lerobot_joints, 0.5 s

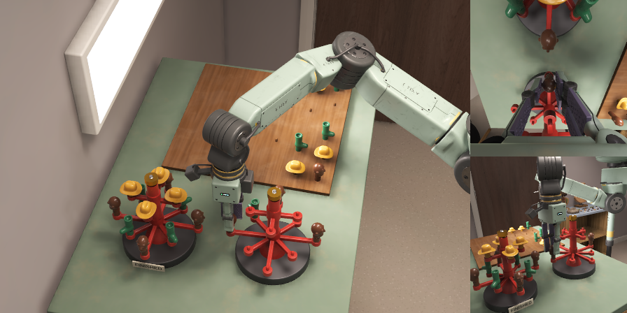R joints 16 112 -86 87 -68 95 61, 696 268 110, 0 -2 -100, 20 -98 2, 24. Torso joints 617. Base. Camera 300 1208 1320, 26 -65 -71, -93 -36 -2
{"j1.pos": 16.2, "j2.pos": 112.2, "j3.pos": -86.4, "j4.pos": 87.0, "j5.pos": -68.4, "j6.pos": 95.4, "j7.pos": 61.0, "grip.pos": 20, "t1.pos": 617.3, "forward.pos": 0.0, "left.pos": 0.0, "turn_left.pos": 0.0}

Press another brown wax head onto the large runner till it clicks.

{"j1.pos": 16.2, "j2.pos": 112.2, "j3.pos": -86.5, "j4.pos": 87.0, "j5.pos": -68.4, "j6.pos": 95.3, "j7.pos": 61.0, "grip.pos": 30, "t1.pos": 617.5, "forward.pos": 0.0, "left.pos": -0.1, "turn_left.pos": 0.0}
